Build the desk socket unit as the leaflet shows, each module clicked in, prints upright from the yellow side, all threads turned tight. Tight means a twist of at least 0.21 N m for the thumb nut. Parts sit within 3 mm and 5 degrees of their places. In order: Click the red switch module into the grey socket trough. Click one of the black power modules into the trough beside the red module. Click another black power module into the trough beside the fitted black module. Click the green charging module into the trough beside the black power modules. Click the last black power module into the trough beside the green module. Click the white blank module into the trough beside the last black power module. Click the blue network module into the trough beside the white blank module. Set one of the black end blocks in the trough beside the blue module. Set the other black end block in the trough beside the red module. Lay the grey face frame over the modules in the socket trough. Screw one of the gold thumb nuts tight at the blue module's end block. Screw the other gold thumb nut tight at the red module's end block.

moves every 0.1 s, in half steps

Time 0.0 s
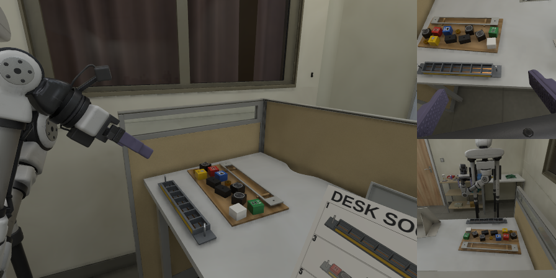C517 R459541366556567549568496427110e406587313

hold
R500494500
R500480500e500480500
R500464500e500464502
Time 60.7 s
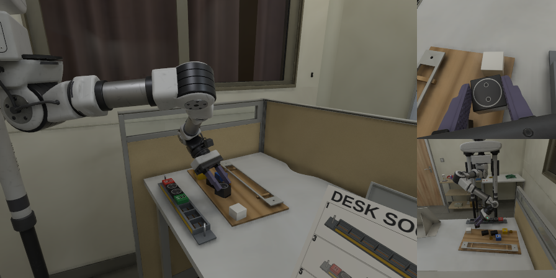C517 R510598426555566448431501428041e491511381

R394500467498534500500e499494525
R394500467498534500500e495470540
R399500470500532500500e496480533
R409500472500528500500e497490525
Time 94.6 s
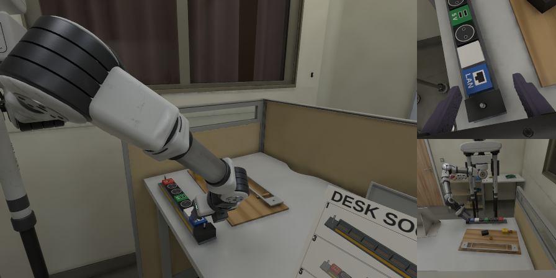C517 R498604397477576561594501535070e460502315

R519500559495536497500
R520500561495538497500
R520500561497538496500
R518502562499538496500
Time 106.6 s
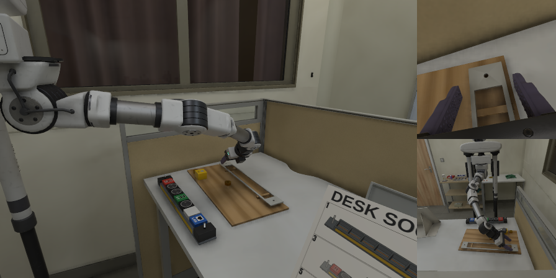C517 R525608510469566569592501540070e486534407

R502514500
hold
hold
hold
R504500489
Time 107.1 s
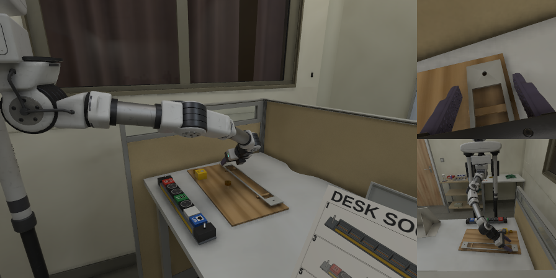C517 R525610510470566569592500540070e486535408

R509500474
R520500447500502500500e514488465
R531500425
R536500410
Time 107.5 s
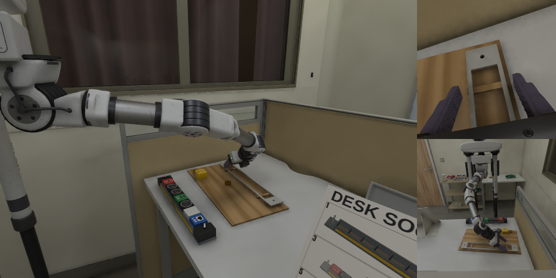C517 R529610500471566569592500539070e488533400

R539500405
R539498407
R533502416
R523510439
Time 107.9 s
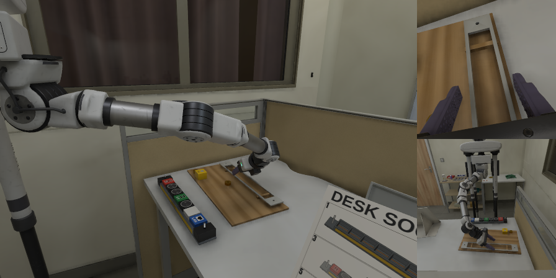C517 R537610480471566569592500539070e490533388

R515518462
R507522482
R501520496
R498512500500500500500
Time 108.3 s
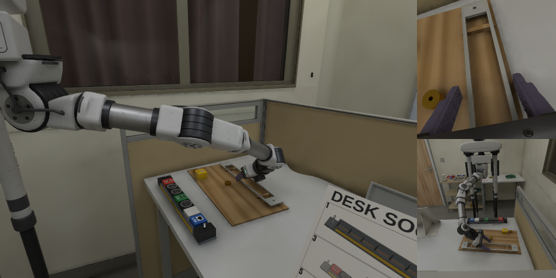C517 R539614475471566569592500539070e490536386

hold
hold
R500500500500500500479
hold
hold
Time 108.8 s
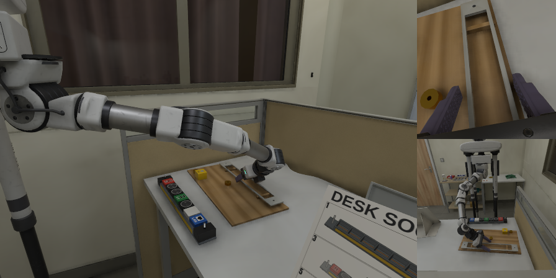C517 R538614475471566569592500539063e490537386

hold
hold
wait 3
R500488500
R500474500e502474489
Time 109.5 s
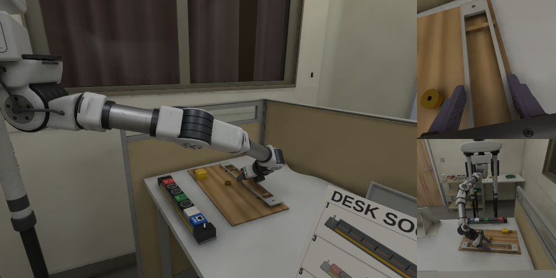C517 R538614475471566569592500539057e490536386

R493458493e508456476
R479450486
R458460471
R437476459500498502500
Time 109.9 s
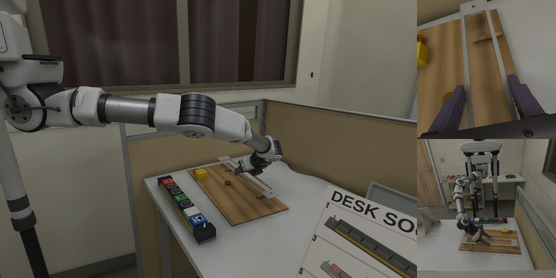C517 R534605472471566569592500539057e491526377

R423490448500496502500
R418494444
R414498443502496502500
R414498445500494502500e481464432
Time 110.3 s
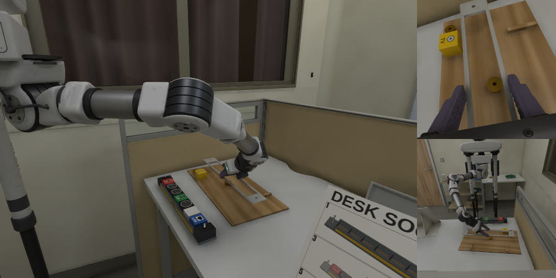C517 R517604461470566569591500540057e489518359

R414498445e481464441
R414498445500496500500e476464439
R414498443502496500500
R416498445500496502500
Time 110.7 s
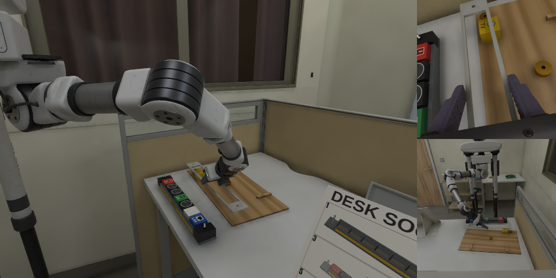C517 R499604449468566568590500543057e484511346

R416498445500496502500
R416498445
R421498448500496502500e468478451
R428498455e473480462
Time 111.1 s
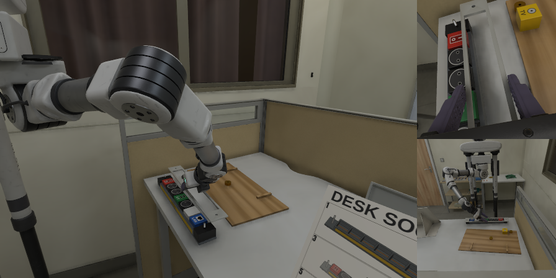C517 R482604437466566567589500545057e477507334

R449500467e481486475
R467500478500498500500e486492482
R486498490
R495500497
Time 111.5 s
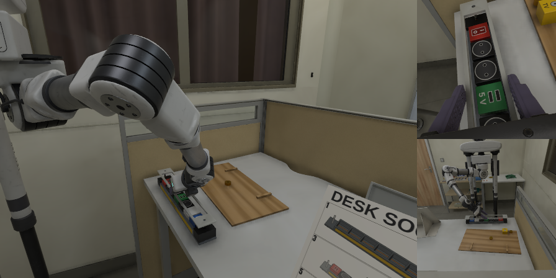C517 R474604432465566567589500546057e474504330

hold
hold
R500500502500498498500
R500502502499498496500
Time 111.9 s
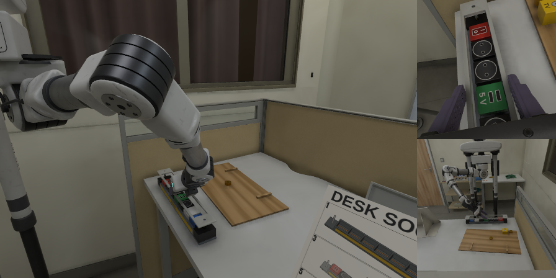C517 R474604432465566566588500547057e474504330

R500506500
R500508500
R500508500
R500508498
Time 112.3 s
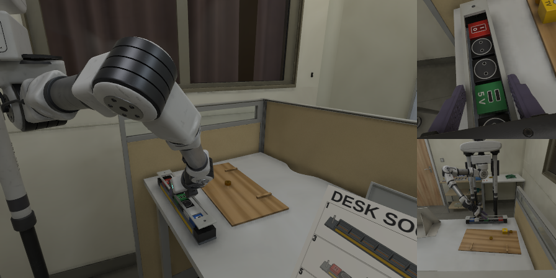C517 R474606432465566566588499547057e474505330

R502504498
R504502497
R502504498
R501508496
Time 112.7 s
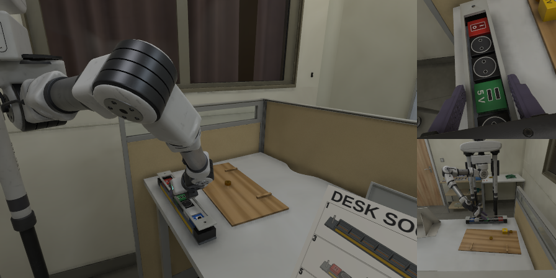C517 R474607432466567566588499547057e474506330

R501508496
hold
R504502497
hold
hold
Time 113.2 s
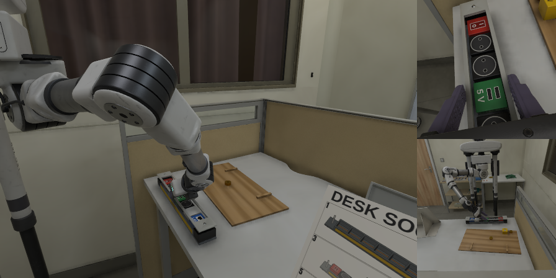C517 R474608432465566567588499547057e474507330

R502504500
R500508502
R501508504
R500506502
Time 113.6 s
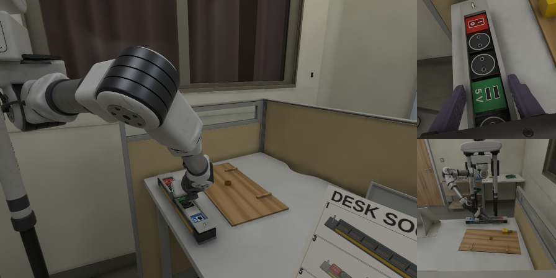C517 R474609433466567566589499546057e475508331

R500504500
R498502498
R498502498
R498502498
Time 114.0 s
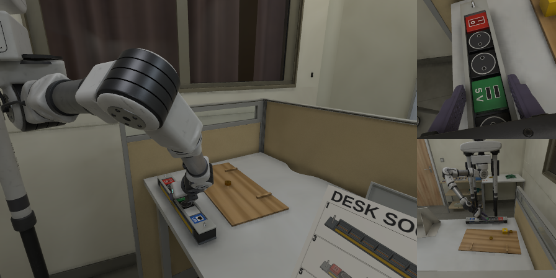C517 R474610432466567566588499547057e475509331

R500502500
R500502500
R500506500
R500508500
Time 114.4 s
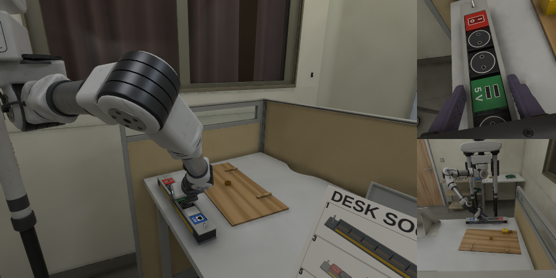C517 R474611432466566566588499547057e475509331

hold
hold
R500504500500500498513
hold
hold
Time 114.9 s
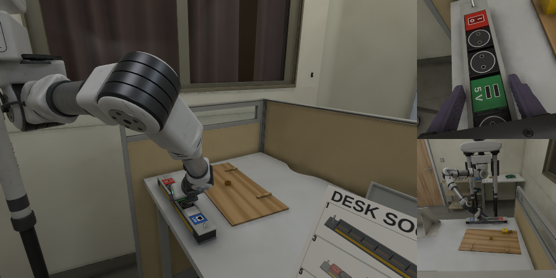C517 R474611432466567566588499547067e475510331

hold
hold
hold
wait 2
R500488500
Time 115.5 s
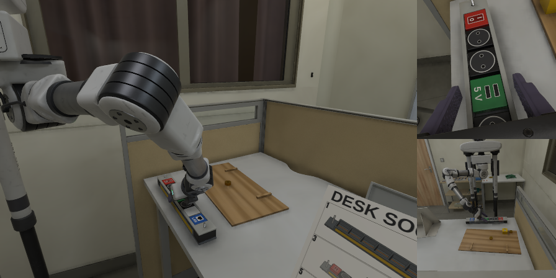C517 R474611432466567566588499547070e475510331

R502476502
R509468506497500496500
R519466513493498493469
R535478526486494488500
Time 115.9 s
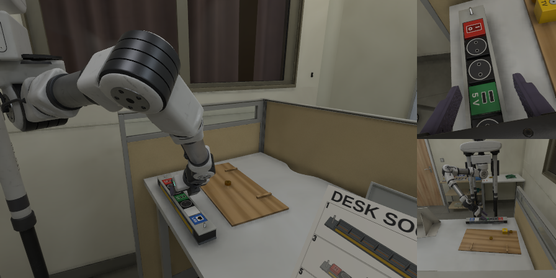C517 R476604434467570563588498548070e476503333

R552494537478492482500
R564504547474490479500e536450605
R569506550471488475500e530464604
R571506552471488475500e526476603
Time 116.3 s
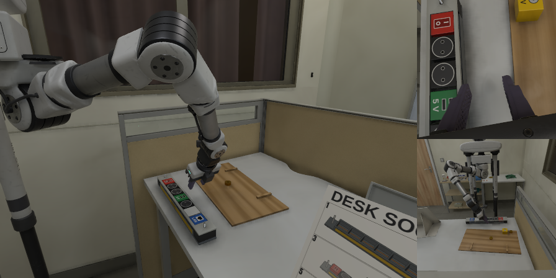C517 R490605444475585546583494556039e482493353

R573506551471488475500e521484600
R572504549471488477500e518498594
R572504549469486477500e516512586
R572504549467486478500e517530580
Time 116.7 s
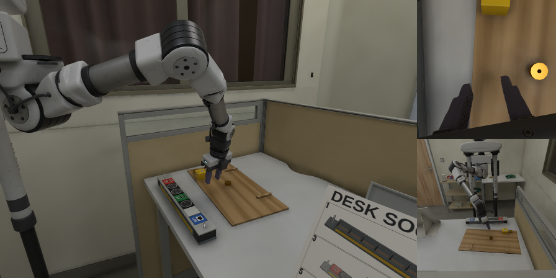C517 R504605455487596525576494565039e487493372

R571504552470486479500e517544578
R568502548470486481500e512548573
R561502541472488483500e507546570
R544508530479492488500e503536558
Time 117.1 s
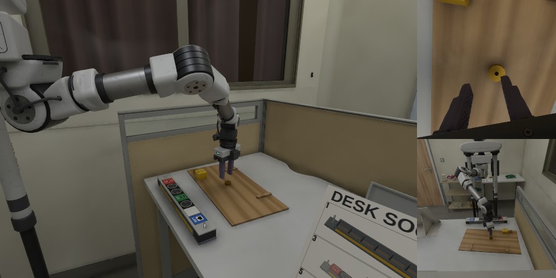C517 R518606465498600504570499572039e489502388

R526514517486494492500e500524543
R512518508
R504516501
R500512500
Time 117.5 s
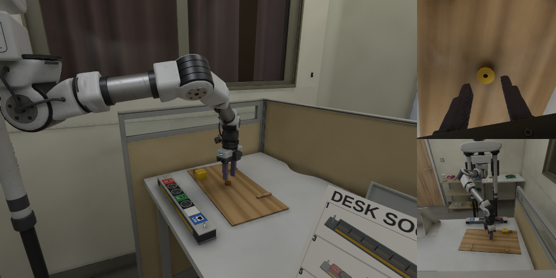C517 R520609467500600500568500573039e489507394

hold
hold
hold
R498510500
R496522503
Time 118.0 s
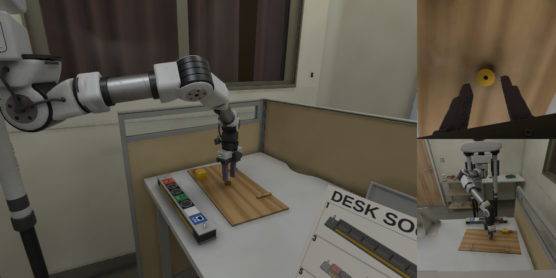C517 R520611467500600500568500573039e489507394

R495530505500498498500
R495530505
R496522503
R500512500
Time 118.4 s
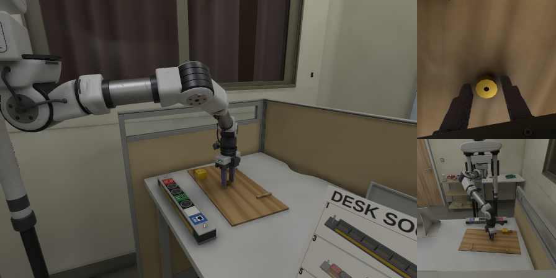C517 R519616468501600500568500574039e490511396

R500504500
hold
R498500500500500500479
R500502500
hold
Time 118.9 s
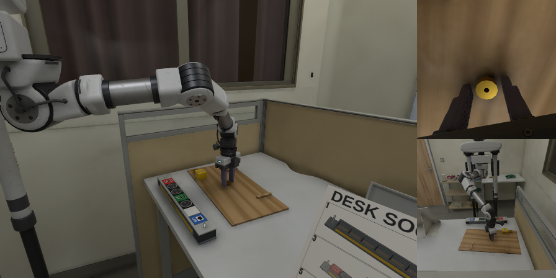C517 R519617468501600500568500574037e490511396

hold
hold
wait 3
R500488500
R500472498
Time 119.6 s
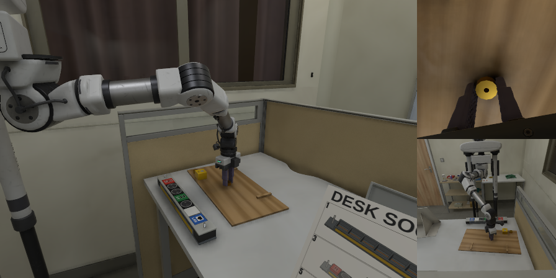C517 R519616468501600500568500574026e490511396

R498450488500496500500
R493436475500490500500
R486434450500480502500
R482446426500472502500e497462411
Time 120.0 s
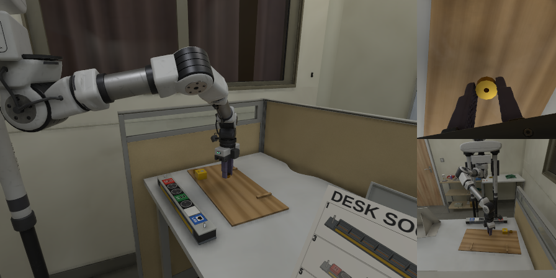C517 R517604462501600500562500579026e489501389

R477466409500468502500e495474399
R475486401500464502500
R473496401500462502500e485488401
R473500401500462502500e482504395
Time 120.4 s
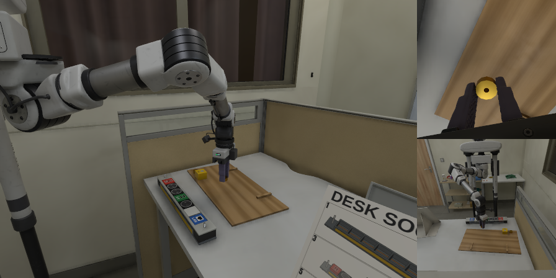C517 R513600445501600500543499590026e487496367

R473500401500462500500e477502401
R475500399500462500500e468486408
R473498399498462502500e463486413
R473500399498462502500e459510402
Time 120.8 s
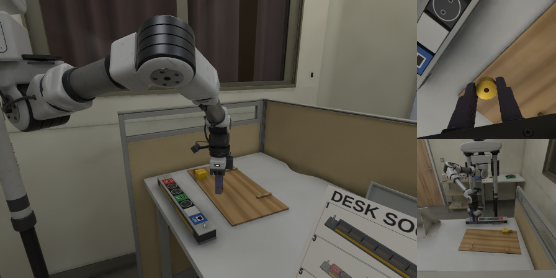C517 R507600421501600500512500599026e481495347

R473500401500462500500e453512403
R475500401500464500500
R476500407500466502500
R478500417500468502500
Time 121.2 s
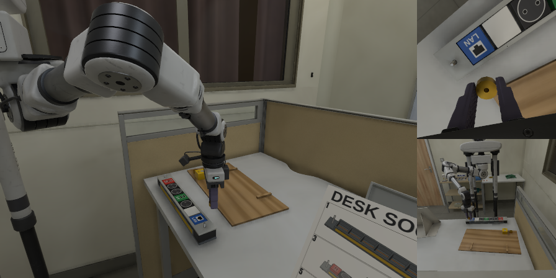C517 R502600400501600501486500599026e470495328

R483500440500476500500
R489500463500486500500e474506468
R495500483e486514480
hold
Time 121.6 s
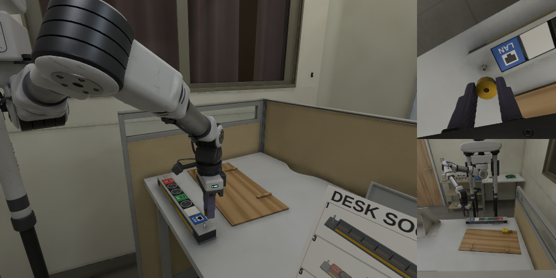C517 R499600391500600501474499596026e464496321

hold
hold
R492508500
R483518497
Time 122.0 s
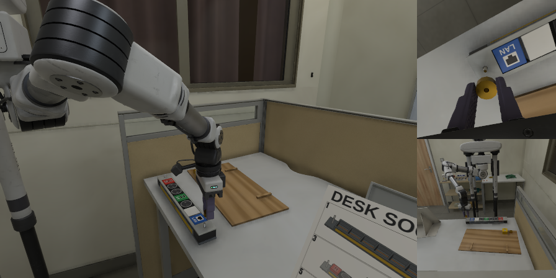C517 R498601390500600500474500596026e464496320

R483520497
R487516498
R494512499
R498510500
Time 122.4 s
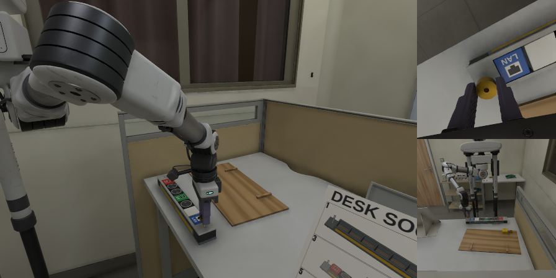C517 R496604390500600501474499597026e464498320

R500508500
R500510500
R500512500
R500514500
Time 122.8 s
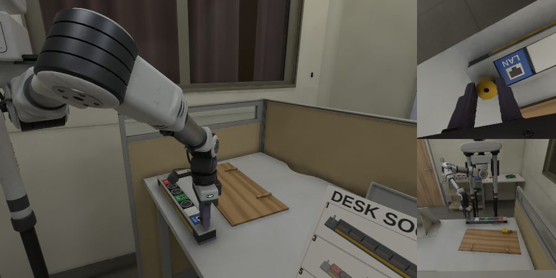C517 R496606390500600501474500597026e464499320

hold
R500504500
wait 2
R500502500
R500504500
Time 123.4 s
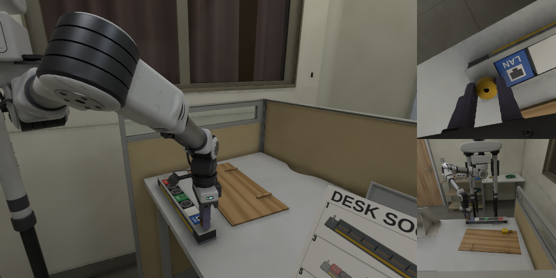C517 R496608390500600501474500597026e465500320

R500504500
R500502502500506500500
R500502502500542500500
R500502502500582500500
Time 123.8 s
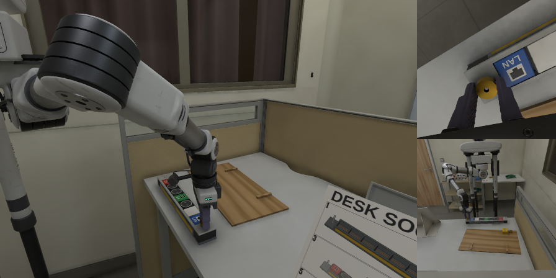C517 R496608390500600500485500599026e465501320

R500502500500602500500
R500502500500608500490
R500502500498608500500
R500502500498608500500e499514494
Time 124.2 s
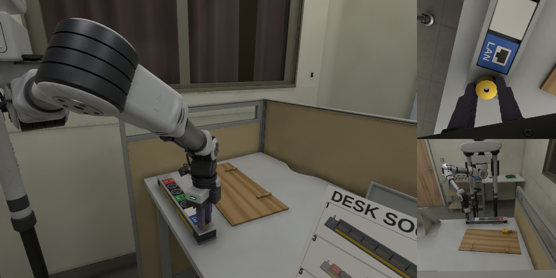C517 R496608390500600501558499582026e465502319

R500502500498608500500
R500502500500606500500
R500502500500606500500
R500502500498608500500
